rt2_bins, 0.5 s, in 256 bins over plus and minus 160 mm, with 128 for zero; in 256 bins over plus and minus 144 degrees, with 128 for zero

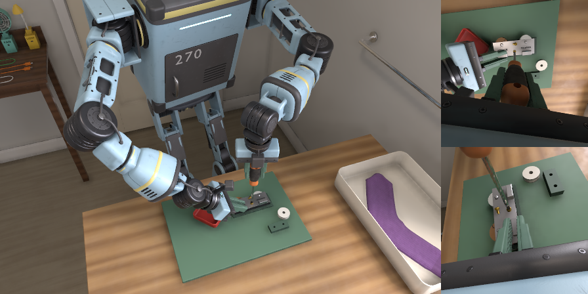R 489 -89 46, 15 75 -65, 98 -20 0, 10. L 493 -54 186, -1 1 -100, 51 86 0, 31. Base. Camera 993 -451 942, -61 35 -72, 51 86 -1

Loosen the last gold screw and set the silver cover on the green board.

0 128 128 128 128 128 128 255 128 130 128 128 127 172 255 128 128 128
